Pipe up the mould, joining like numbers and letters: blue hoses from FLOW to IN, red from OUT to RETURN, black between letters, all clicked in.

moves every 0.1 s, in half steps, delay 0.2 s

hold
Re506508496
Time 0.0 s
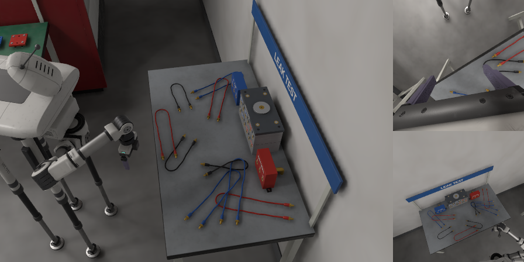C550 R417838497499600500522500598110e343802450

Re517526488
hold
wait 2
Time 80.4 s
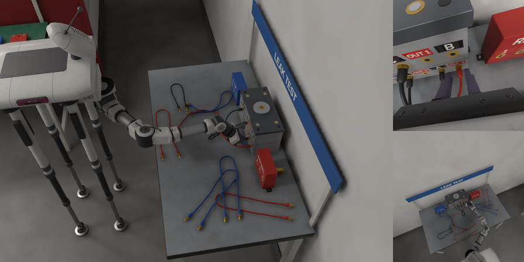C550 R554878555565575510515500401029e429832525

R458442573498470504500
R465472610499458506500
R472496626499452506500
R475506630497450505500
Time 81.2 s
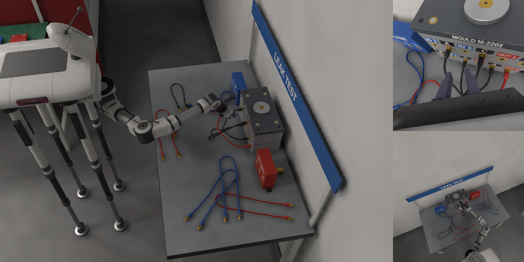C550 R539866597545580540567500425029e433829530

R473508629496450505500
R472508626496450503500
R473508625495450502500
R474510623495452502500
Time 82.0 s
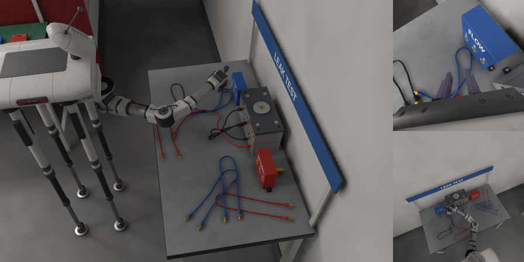C550 R527872650506585553599500489029e454834562

R506576516
R506570505500498500500
R506556501
R506540501
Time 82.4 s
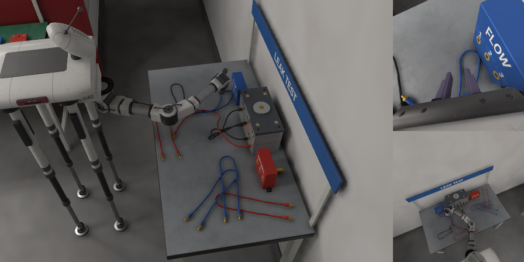C550 R528889655501585553600500498029e457842568

R504520500
R501506498500500500500
hold
hold
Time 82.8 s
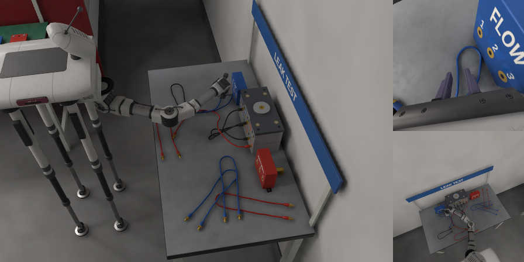C550 R529893655501585553600500498029e457845568

R499510506500502500500
R497522510500506500500
R496530513500508500500
R498530513500508500500
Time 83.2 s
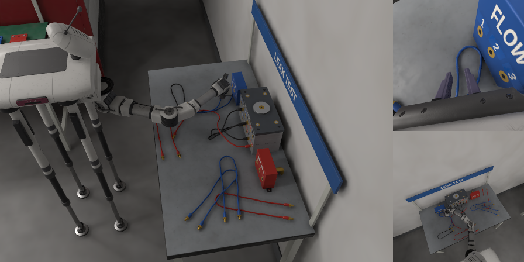C550 R528895656502585553600500496029e457846568

R497528510500508500500
R497522510501506498500
R499514506
hold
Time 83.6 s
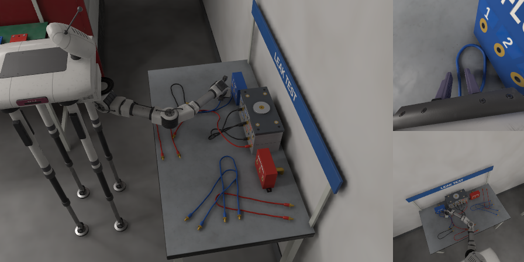C550 R528901659505585553600500490029e456849568

hold
hold
R500500500500500500471
hold
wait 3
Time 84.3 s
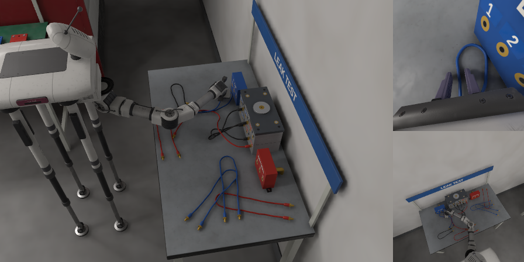C550 R528902659506585553599500490023e456849568

hold
R498486499
R498464499501502503500
R496442500501500503500
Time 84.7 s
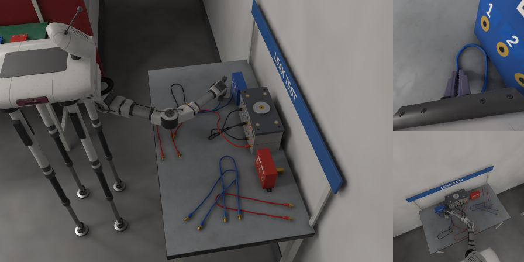C550 R528902659506585553599500490006e456849568

R493428501500496500500
R487414505500492500500
R480406508500490500500
R475400510500488500500
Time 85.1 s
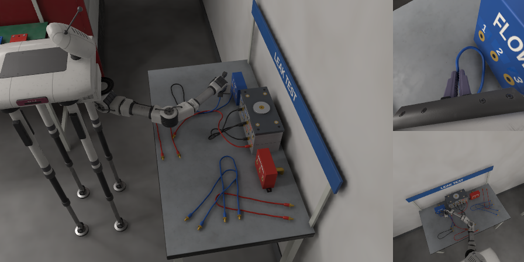C550 R526889659504585553600500491006e457841567

R475398510500488500500
R475398510500488500500
R475398510500486500500
R473398509499486502500
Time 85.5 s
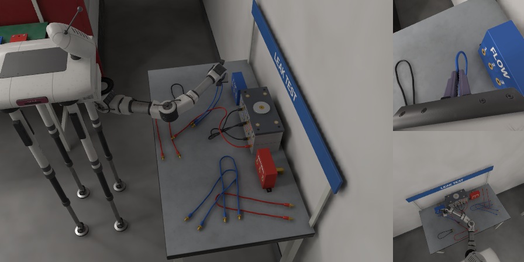C550 R521867661500585553600500500006e456831569

R472398511499486502500
R465414521500484500500
R454438540500480500500
R448482553500480500500
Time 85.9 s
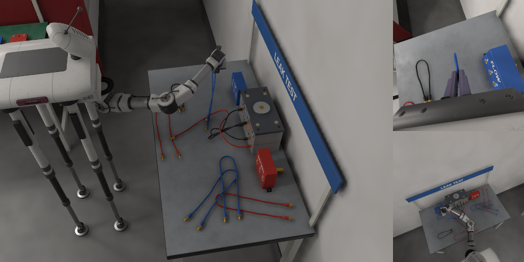C550 R516845663494585553599500510006e456820574

R449530560500484500500
R456566559502486501500
R459578558502486501500
R459580558500488500500
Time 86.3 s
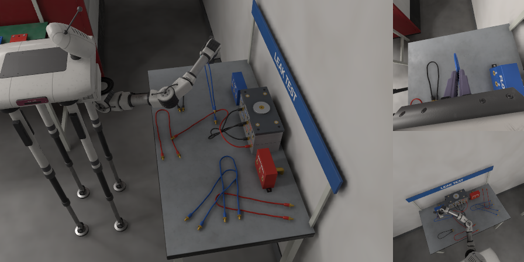C550 R505844675487585551597500523006e457823578

R459578558500488500500
R459576558500488500500
R460578556500488500500
R460578556500488500500
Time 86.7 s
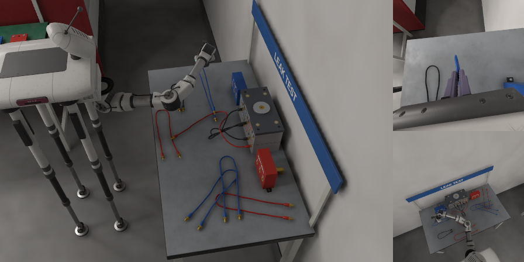C550 R495862687482585550594501533006e459831583

R460578556500488500500
R460576554500488500500
R465576550500488500500
R472574540500490500500
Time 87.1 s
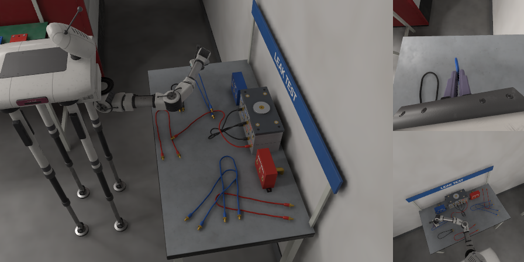C550 R485881701477585548590501543006e460840591

R481570526501494498500
R489564513
R496554505500498500500
R499538502
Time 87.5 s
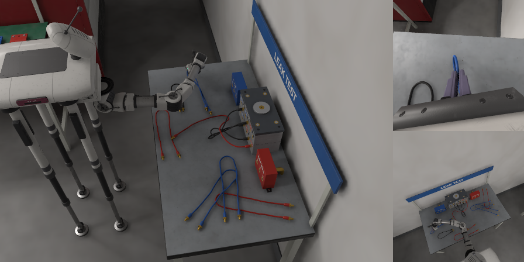C550 R481894707475585547588500547006e460848596

hold
hold
R500498500
hold
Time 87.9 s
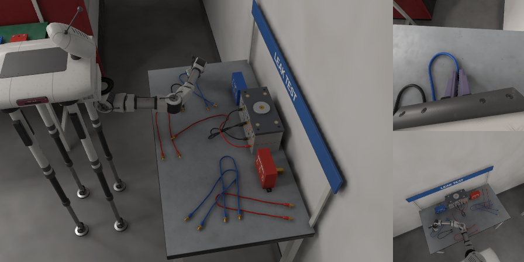C550 R480901707474585546588501548006e460850597

R500500500500500500523
hold
hold
hold
hold
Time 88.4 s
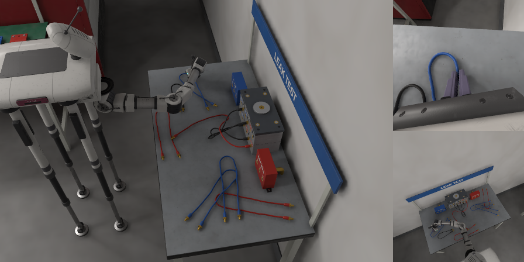C550 R480901707474585546588500548007e460850597

hold
R500492500
R501470498
R499446493500506500500
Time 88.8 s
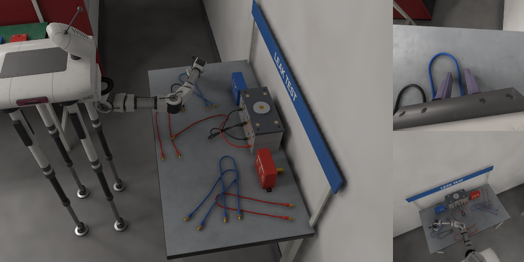C550 R480900707474585546588500548029e460850597

R498428481498520499500
R497430465498532499500
R496454454498542499500
R495480446497550501500
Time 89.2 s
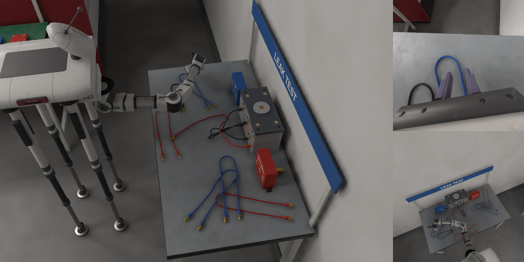C550 R480888705480585548592500539029e460841589

R494492444497552501500
R492492443496552500500
R493494441496554500500
R493494441497554501500
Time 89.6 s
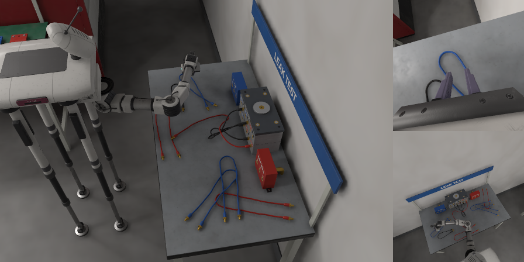C550 R479884693498586551600500503029e458832573

R495494442496552503500e477444456
R494494439496552503500
R494494439496554503500
R492494438496554503500
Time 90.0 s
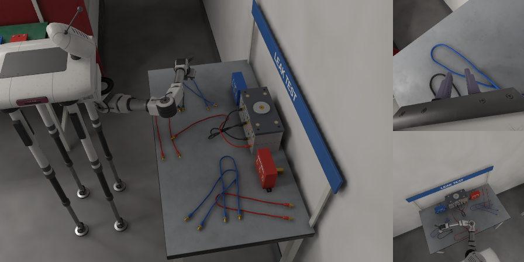C550 R478882680517588545593500464029e453820563

R491494440496552503500
R492494438496552503500e481474475
R490494438498554504500e488500474
R490494438498554504500e489502477
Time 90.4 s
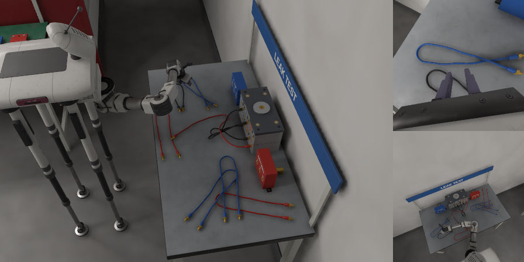C550 R476881665533589531568500427029e448812557

R490494438498552504500e486490482
R490494438498552504500e485486484
R488494437498554504500e494510481
R487496436498554504500e494514479
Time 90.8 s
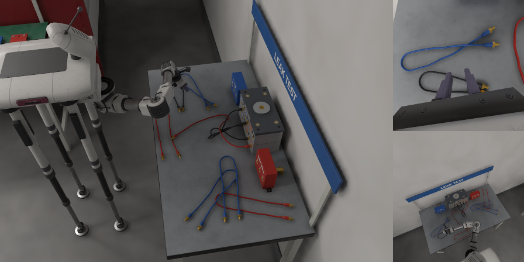C550 R474879652540590517539501408029e445811552

R487496436500552504500
R486494438500552504500
R486494438500554504500
R486494438500554504500
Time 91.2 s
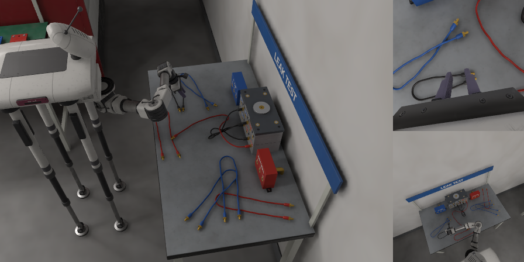C550 R471878637541591499495501400029e443812548

R486494438500552504500
R485494439500552504500
R485494439500552504500
R483494438501552503500
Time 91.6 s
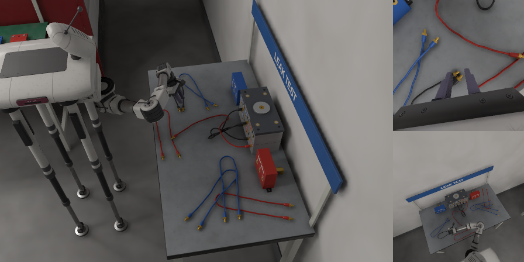C550 R468877625535592486461501408029e438809544

R483494438503552504500
R483494438503552504500
R484494441503554504500
R482494440501554503500
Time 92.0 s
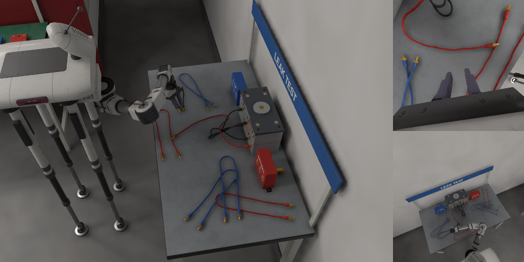C550 R464875610523594474425501434029e432807537

R482494440504552502500
R483498443504552502500
R483512443504552502500
R485532448502546501500
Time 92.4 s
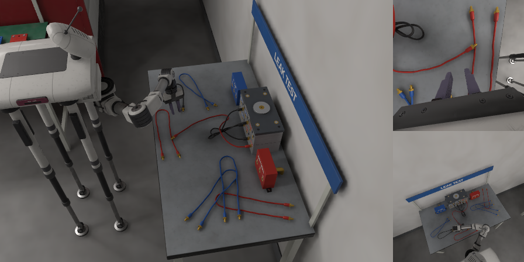C550 R461874597510595469405500469029e424805531

R489560463502534501500e492530480
R494576481502520501500e508540488
R499568493500508500500e515536496
R501546498e514524503
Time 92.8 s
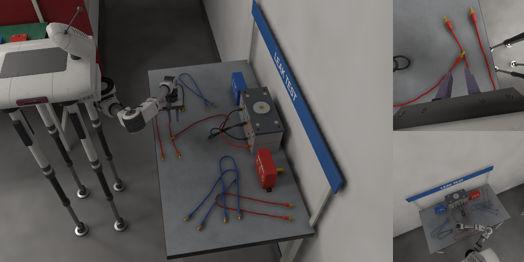C550 R458884589502595469400500494029e422811526

R500522500500500500500e506510501
hold
hold
hold
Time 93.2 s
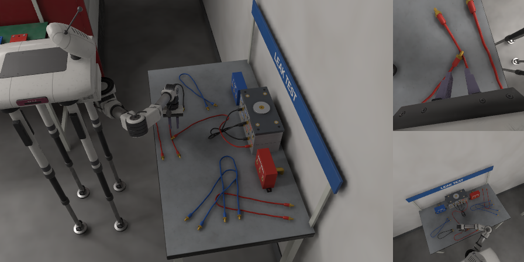C550 R458892589501595469400500496029e423814526

R502500501
R503500499 B499501500
R505500498 B498502500
R506498496 B497502500
R509500495 B496503500
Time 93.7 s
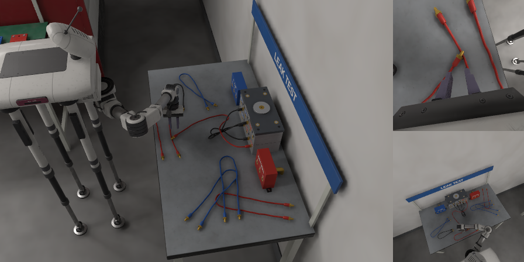C550 R458892589501595469400500496029e423814526

R512500493 B495504500
R512500493 B494505500
R515500492 B493505500
R519500489 B492506500
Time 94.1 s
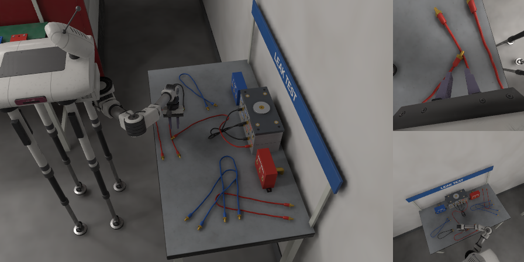C550 R458892589501595469400500496029e420814527

R519500489 B491507500
R521500488 B491508500
R522498486 B490508500
R524500487 B489508500
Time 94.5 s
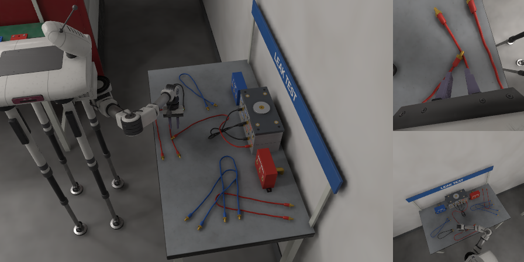C550 R458892589501595469400500496029e416814529

R525500485 B488508500
R525500485 B488509500
R528500484 B488510500
R529500485 B488510500
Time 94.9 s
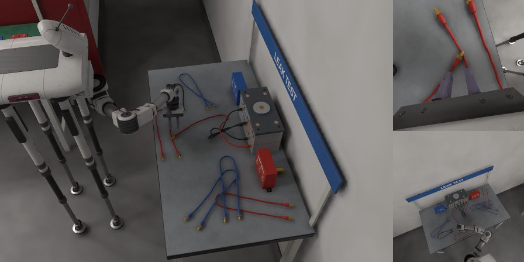C550 R458892588501595469400500496029e411815532

R528498484 B487510500
R528498483 B487510500
R530500484 B487510500
R530502484 B487510499
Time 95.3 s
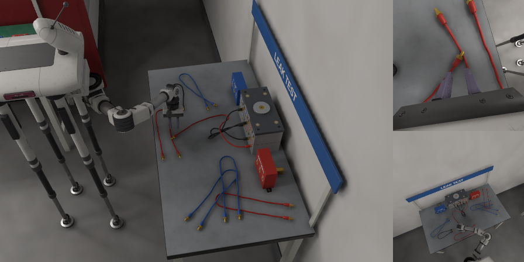C550 R458892588501595469400500496029e405815536

R530500484 B486510499
R528498483 B486510500
R528500484 B487510500
R529502485 B487510500
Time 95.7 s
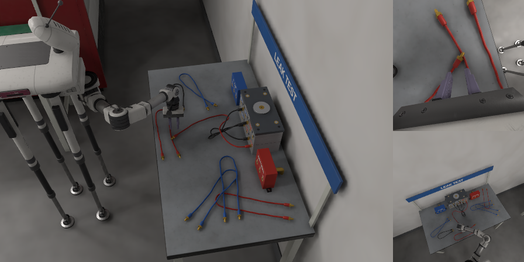C550 R458892588501595469400500496029e400816539

R529500485 B488510500
R526498484 B488510500
R525500485 B488509500
R524500487 B489509500
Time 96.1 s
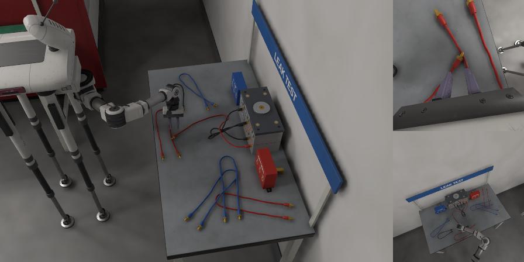C550 R459892588501595469400500496029e395817544

R524500487 B490508500
R522500486 B490508500
R521500488 B490507500
R519500489 B491506500
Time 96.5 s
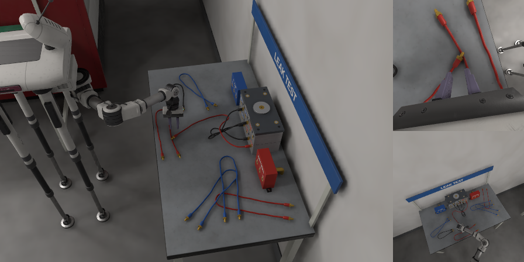C550 R459892588501595469400500496029e391818547

R516500490 B493506500
R515500492 B494505500
R513500495 B494505500
R510500494 B495504500
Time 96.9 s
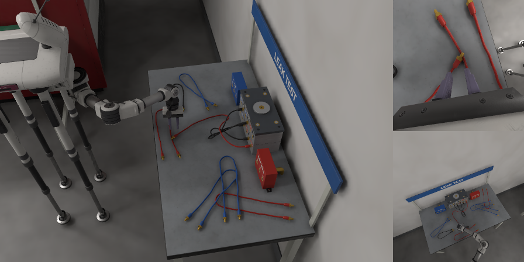C550 R459892588501595469400500496029e388818550

R507500495 B496503500
R506500496 B497502500
R505500498
R503500499 B499501500
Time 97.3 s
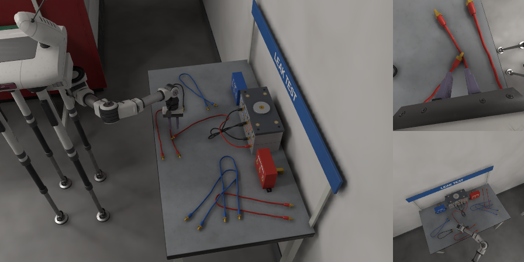C550 R458892588501595469400500496029e387819552

hold
hold
hold
R504500497496514500500
R507500495491528500500
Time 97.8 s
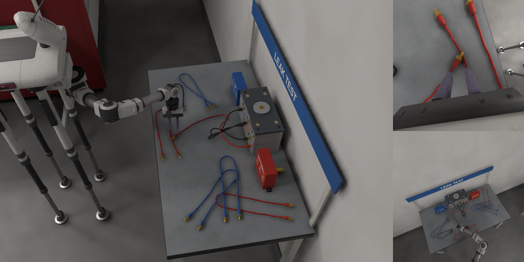C550 R458892588501595469400500496029e387819552

R511500496488540501500
R512500494486548502500
R512500494485552504500
R510500494486552506500
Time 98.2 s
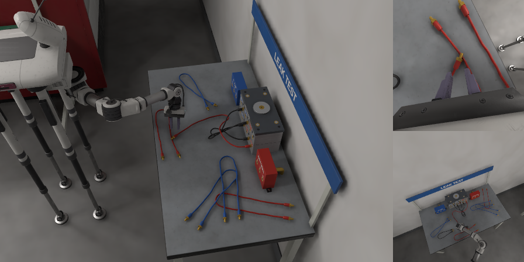C550 R460892587493593463402500519029e393819558

R511500496487550509500e539500552
R511500496487548509500e539496557
R510498498488538506500e530494548
R505498498494528504500e519492534
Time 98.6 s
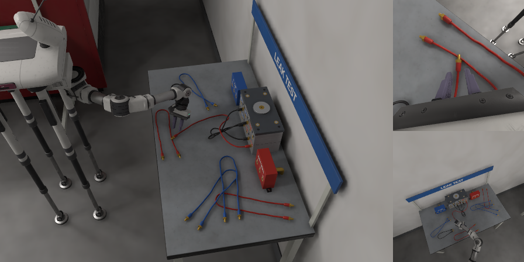C550 R463892586470587460419499559029e402820569

hold
R500500500499504502500
hold
R500500500500500500500
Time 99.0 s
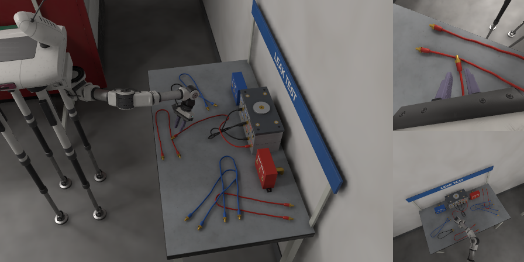C550 R464891586464585462427500568029e404819574

hold
hold
hold
hold
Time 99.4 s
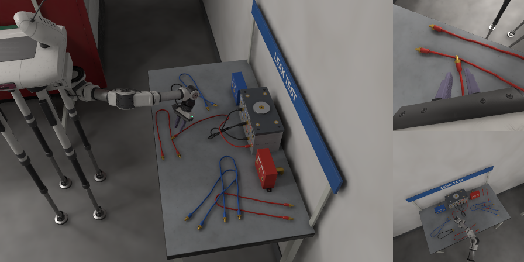C550 R464892586463585462427500569029e404819574

R498500499
hold
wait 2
R490518488500500500497
R480536477
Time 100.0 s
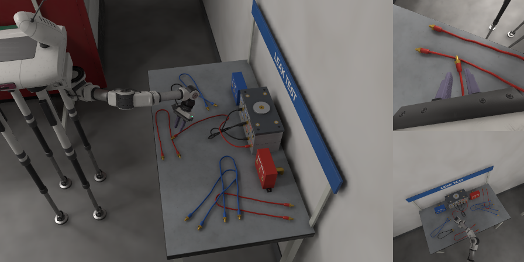C550 R463892586463585462427500569029e404819574

R481542475
R485540481
R490534488
R495526496
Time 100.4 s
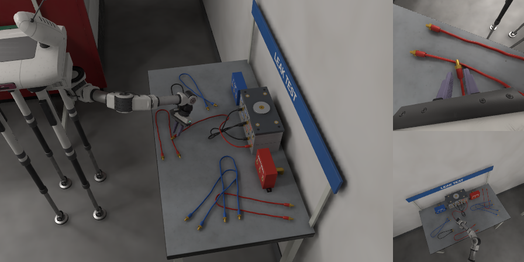C550 R460900581463585462427500569026e402821569

R499514497
hold
R500508500500500500500
hold
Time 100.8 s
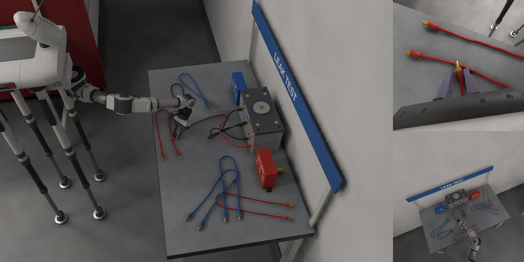C550 R459902580464585461427500569026e402823569

R500508500500500500474
hold
hold
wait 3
R501502498
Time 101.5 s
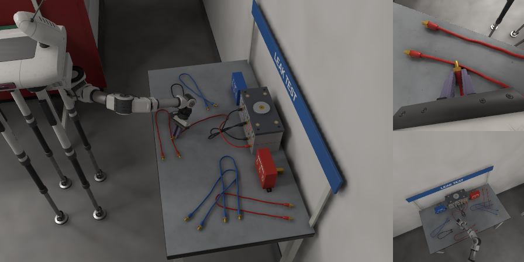C550 R459902581463585461427500569015e402823569

R504478502
R506448505500498500500
R506418510499490502500
R506402510496480503500
R505398504494466504500
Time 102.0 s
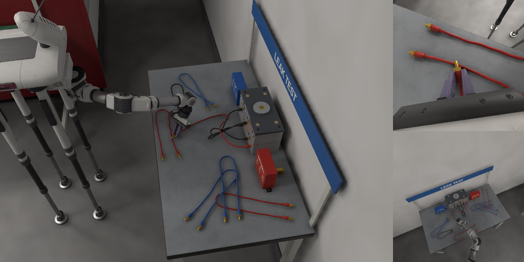C550 R460895581464585461426500568015e401817570

R502398501491454505500
R500400500488450506500
R502402501488448506500
R502404501488448506500e463440502
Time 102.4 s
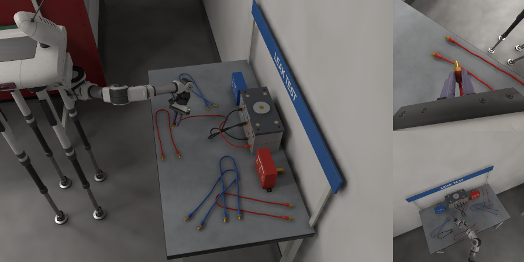C550 R461873582475581448410501544015e396803572

R501404503488448503500e463462484
R501404503487448500500e463480471
R504404502487448500500e462484468
R504404502489448499500e465494463
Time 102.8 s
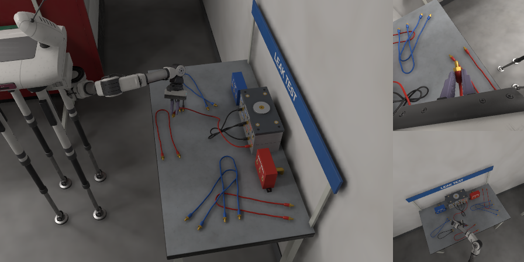C550 R461852583496576435400500506015e388793569

R503402504487450498500e463498462
R505404504488450497500e463500462
R505404507488448497500e458494467
R505404509489448495500e460504463
